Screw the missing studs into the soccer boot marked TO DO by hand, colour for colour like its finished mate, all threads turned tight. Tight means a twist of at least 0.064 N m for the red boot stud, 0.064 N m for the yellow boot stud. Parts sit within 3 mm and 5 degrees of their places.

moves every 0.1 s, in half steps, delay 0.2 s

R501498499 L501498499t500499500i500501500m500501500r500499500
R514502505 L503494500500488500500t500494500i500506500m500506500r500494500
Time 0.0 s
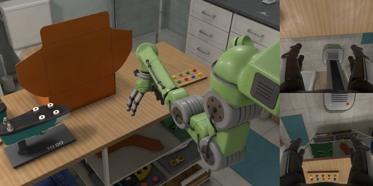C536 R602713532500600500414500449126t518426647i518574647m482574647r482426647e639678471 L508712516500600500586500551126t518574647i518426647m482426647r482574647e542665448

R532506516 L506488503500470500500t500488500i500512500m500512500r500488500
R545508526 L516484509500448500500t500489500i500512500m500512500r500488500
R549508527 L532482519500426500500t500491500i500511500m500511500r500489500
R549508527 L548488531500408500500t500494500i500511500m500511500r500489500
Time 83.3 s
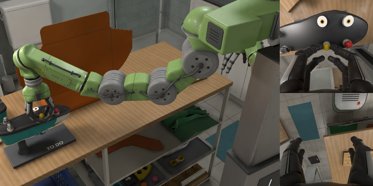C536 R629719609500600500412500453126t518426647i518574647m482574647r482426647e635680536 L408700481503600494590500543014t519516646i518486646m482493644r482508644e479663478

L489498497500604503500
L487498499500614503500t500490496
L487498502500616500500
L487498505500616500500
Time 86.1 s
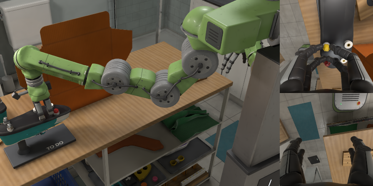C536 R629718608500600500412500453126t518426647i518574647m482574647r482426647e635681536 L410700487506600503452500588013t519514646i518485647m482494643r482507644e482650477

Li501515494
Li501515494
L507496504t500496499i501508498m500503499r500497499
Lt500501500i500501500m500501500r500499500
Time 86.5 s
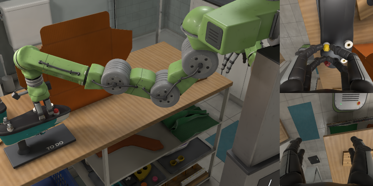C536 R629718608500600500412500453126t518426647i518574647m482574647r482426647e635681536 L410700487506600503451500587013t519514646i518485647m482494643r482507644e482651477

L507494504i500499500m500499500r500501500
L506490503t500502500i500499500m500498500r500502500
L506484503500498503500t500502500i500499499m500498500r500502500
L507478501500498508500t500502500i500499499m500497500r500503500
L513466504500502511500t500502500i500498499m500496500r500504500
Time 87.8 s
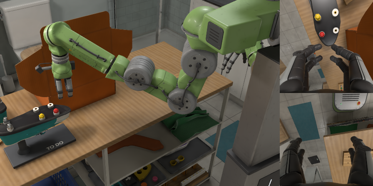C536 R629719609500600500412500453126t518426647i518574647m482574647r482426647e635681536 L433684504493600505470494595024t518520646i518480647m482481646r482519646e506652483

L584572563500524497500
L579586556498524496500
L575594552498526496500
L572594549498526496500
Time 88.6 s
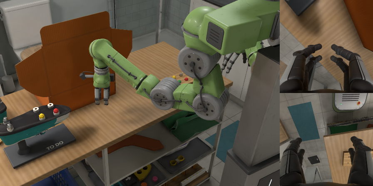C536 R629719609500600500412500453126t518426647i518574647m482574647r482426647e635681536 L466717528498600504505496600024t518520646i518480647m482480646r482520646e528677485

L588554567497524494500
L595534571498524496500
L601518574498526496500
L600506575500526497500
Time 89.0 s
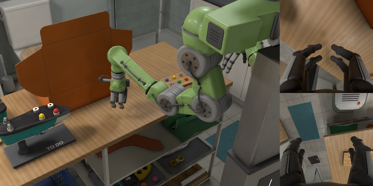C536 R629719609500600500412500453126t518426647i518574647m482574647r482426647e635681536 L484729542501600501523499597024t518520646i518480647m482480646r482520646e535683486

L598500577500524497500
L598494577500524497500
L598490579500524497500
L596486579499524499500
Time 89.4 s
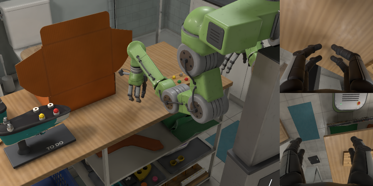C536 R629719609500600500412500453126t518426647i518574647m482574647r482426647e635681536 L505729558502600499540500592024t518520646i518480647m482480646r482520646e538683492

L596482579500526500500
L597476578501526499500
L598474574501524499500
L598476574501524499500
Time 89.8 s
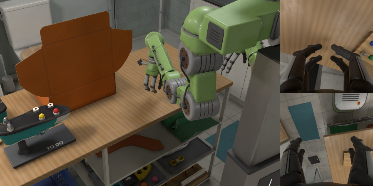C536 R629719609500600500412500453126t518426647i518574647m482574647r482426647e635681536 L525727574502600497556501583024t518520646i518480647m482480646r482520646e541680503

L598480574503524500500
L598484574503526500500
L601490574503526497500
L597500572503524497500
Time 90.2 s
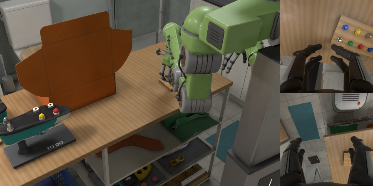C536 R629719609500600500412500453126t518426647i518574647m482574647r482426647e635681536 L545723589501600497570502571024t518520646i518480647m482480646r482520646e547676516

L590510568504524498500
L572522557503522500500
L552532541504518498500
L528532523504512498500
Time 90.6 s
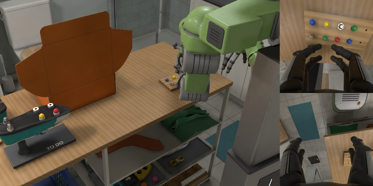C536 R629719609500600500412500453126t518426647i518574647m482574647r482426647e635681536 L564726603501600496581502558024t518520646i518480647m482480646r482520646e555672529

L510526510504508498500
L499514501
Re500498503 L497506497e499516499
hold
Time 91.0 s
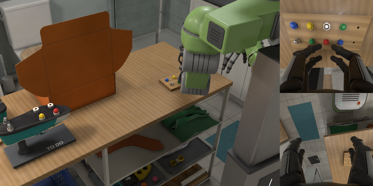C536 R629719609500600500412500453126t518426647i518574647m482574647r482426647e635681536 L568732607501600497585501552024t518520646i518480647m482480646r482520646e557672532

hold
hold
hold
hold
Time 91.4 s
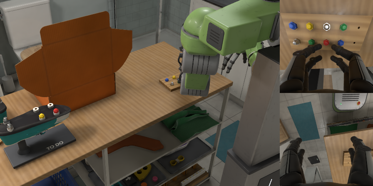C536 R629719609500600500412500453126t518426647i518574647m482574647r482426647e635681536 L568732607501600498585500553024t518520646i518480647m482480646r482520646e557674532

L496498496
L494498497
hold
hold
L498500496
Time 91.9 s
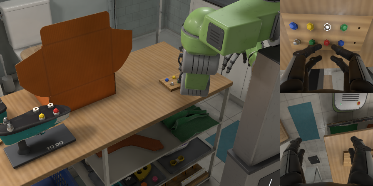C536 R629719609500600500412500453126t518426647i518574647m482574647r482426647e635681536 L568732607501600498585500553024t518520646i518480647m482480646r482520646e557674532

hold
L500510497
L501522499500502500500
L500530497
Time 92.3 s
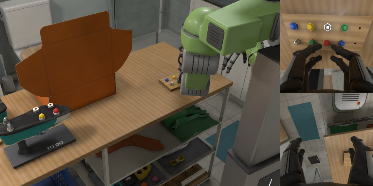C536 R629719609500600500412500453126t518426647i518574647m482574647r482426647e635681536 L568733607501600498585500553024t518520646i518480647m482480646r482520646e557675532

L500528497
L500520497
L500512497t500499500i500501500r500499500
L500506497t500495500i500505500m500504500r500496500
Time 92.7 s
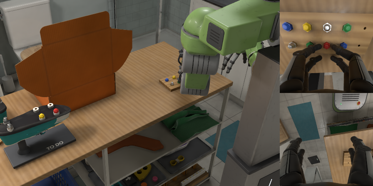C536 R629719609500600500412500453126t518426647i518574647m482574647r482426647e635681536 L568739607501600497585501552024t518520646i518480647m482480646r482520646e557676532

L498506496
Lt500495500m500504500r500496500
Lt500499500i500505500m500504500r500496500
Lt500497499i500504499m500503499r500497499
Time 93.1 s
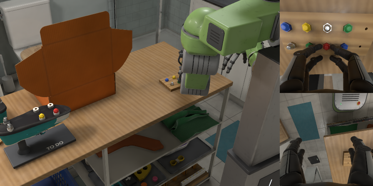C536 R629719609500600500412500453126t518426647i518574647m482574647r482426647e635681536 L568739607501600498585500552017t518516647i518483647m482484646r482516646e557676532

Lt500496498i500506497m500505498r500495498
hold
Lt500495499i500507498m500504499r500496499
hold
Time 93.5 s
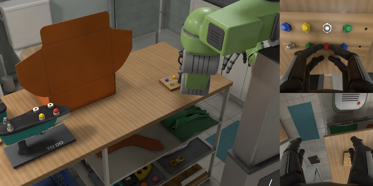C536 R629719609500600500412500453126t518426647i518574647m482574647r482426647e635681536 L568739607501600498585500552015t518515646i518484646m482488645r482512645e557677532

L498502496
L498498496
L498492496
L498484496
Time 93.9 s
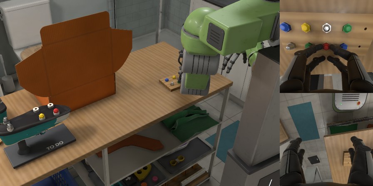C536 R629719609500600500412500453126t518426647i518574647m482574647r482426647e635681536 L568739607501600498585500552014t518514647i518484646m482490645r482510645e557677532

L500470497500488500500
L503458497500472500500
L503446494500450500500
L498434487500432500500
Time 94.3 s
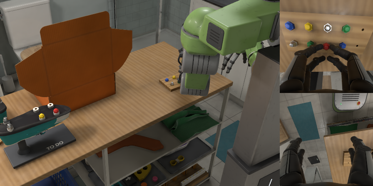C536 R629719609500600500412500453126t518426647i518574647m482574647r482426647e635681536 L568734607501600498580500559014t518514647i518484646m482490645r482509645e557675532

L472448465500418500500
L439474439500406500500
L413498426497400500500
L399504429497400500500
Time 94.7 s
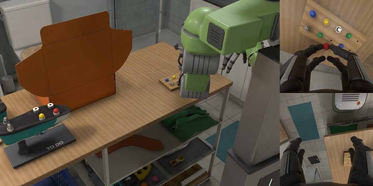C536 R630719609500600500412500453126t518426647i518574647m482574647r482426647e635681536 L563724601502600500537499593014t518514647i518484646m482491644r482509645e554678525

L391508438497400500500
L385510444499400501500
L381514445499400501500
L378514445499400501500
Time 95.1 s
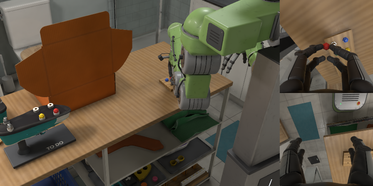C536 R629719609500600500412500453126t518426647i518574647m482574647r482426647e635681536 L541725588502600502466499594014t518514647i518484646m482490644r482509645e546685514

L381516437499400501500
L385514427500400500500e472516451
L390512415500400500500e476510447
L393508407500400500500e480510445
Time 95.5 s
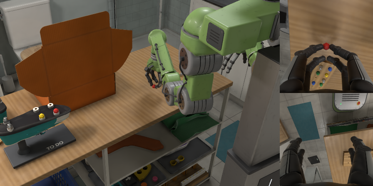C536 R629719609500600500412500453126t518426647i518574647m482574647r482426647e635680536 L517728576501600503413499549014t518514647i518484646m482490644r482509645e538691504

L396506404500400500500e482512452
L393502404500400503500e482508458
L389500405500398503500e479506467
L386500408501400501500
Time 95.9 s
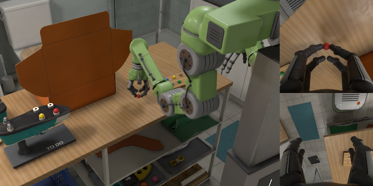C536 R629719609500600500412500453126t518426647i518574647m482574647r482426647e635680536 L495729557499600505402500479014t518514647i518484646m482490644r482509645e535693493

L386494408501400501500
L387480410503400503500e461492488
L393460412503400503500
L402438418503400503500
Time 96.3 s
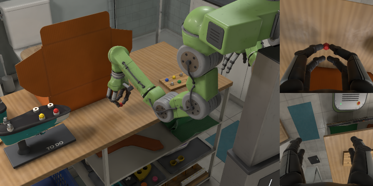C536 R629719609500600500412500453126t518426647i518574647m482574647r482426647e635680536 L471728539496600505440501420014t518514647i518484646m482490644r482509645e528693489

L413422423504400501500
L422410429504400501500
L427406434504400501500
L430402437503400500500
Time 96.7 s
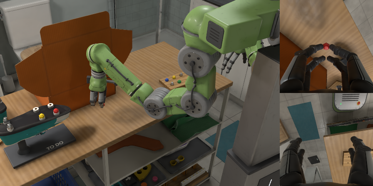C536 R629719609500600500412500453126t518426647i518574647m482574647r482426647e635680536 L452713523492600504508505400014t518514647i518484646m482490644r482509645e518685488

L432406441504402498500
L428408443504400498500
L422422446504400498500
L414436446503400497500
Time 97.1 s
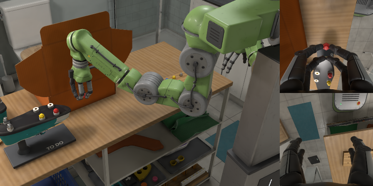C536 R629719609500600500412500453126t518426647i518574647m482574647r482426647e635680536 L437694511492600501571507430014t518514647i518484646m482490644r482509645e507665487

L410460450503402497500
L413482456504404498500
L430506469504416498500
L451522482503430500500
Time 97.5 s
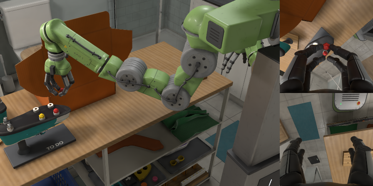C536 R629719609500600500412500453126t518426647i518574647m482574647r482426647e635680536 L419685501496600499600504494014t518514647i518484646m482490644r482509645e490653485

L476526494500452497500
L494520500498472496500
L503512503498486496500
hold
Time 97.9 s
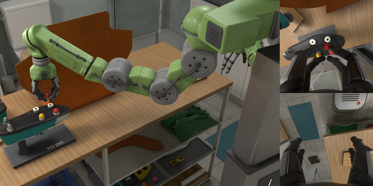C536 R629718608500600500412500453126t518426647i518574647m482574647r482426647e635680536 L411689499500600498595501531014t518514647i518484646m482490644r482509645e482654485

hold
hold
hold
hold
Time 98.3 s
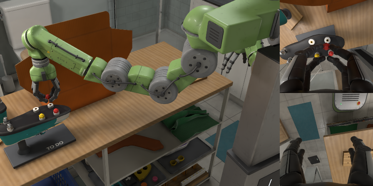C536 R629719608500600500412500453126t518426647i518574647m482574647r482426647e635680536 L411690499501600498594500534014t518514647i518484646m482490644r482509645e482654485

L506498500
L508498500t500495498i500505499
hold
hold
hold
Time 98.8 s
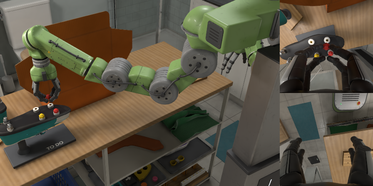C536 R629719609500600500412500453126t518426647i518574647m482574647r482426647e635680536 L412690499501600498594500533014t518514646i518484647m482490644r482509645e482654485

L503512506i500507498
L502528510e502516507
L503534508e504516504
L503526503e504514501
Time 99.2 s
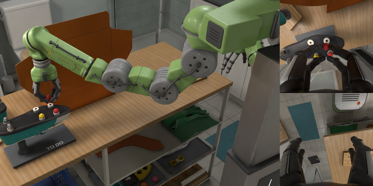C536 R629719608500600500412500453126t518426647i518574647m482574647r482426647e635680536 L412693500501600498594500533014t518514646i518484647m482490644r482509645e482656486

L504518498e503512500
L504512498e501508501
L504508498e501504501
L503506500
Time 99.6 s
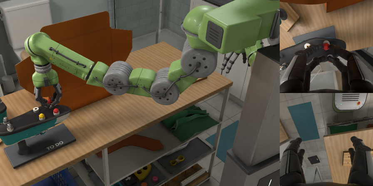C536 R629719609500600500412500453126t518426647i518574647m482574647r482426647e635680536 L412698501501600498594500533014t518514646i518484647m482490644r482509645e483658486

L503504500
L503504500t500495499i500508498m500501500r500499500
hold
hold
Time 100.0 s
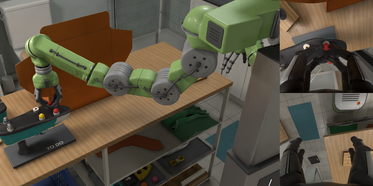C536 R629719608500600500412500453126t518426647i518574647m482574647r482426647e635680536 L412699501501600498594500534013t518514646i518484647m482491645r482509645e484659486

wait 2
L496502499499548499500t500496498i500506498
L489504497496598499500m500499500r500501500
L483504500494622500500i500505498
L485504505496624502500t500494498i500507498m500501500r500499500
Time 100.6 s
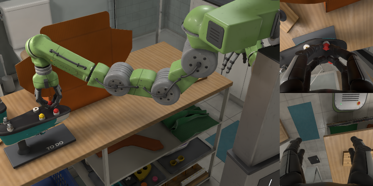C536 R629719608500600500412500453126t518426647i518574647m482574647r482426647e635680536 L411699500500600497599500512013t518514647i518484647m482491644r482509645e483657486

L486504509496626502500t500490496i500511496m500506498r500494498
L488506510497624503500t500489496i500512496m500507497r500493497
L490506513497624503500m500506497r500494497
L493506516499624501500
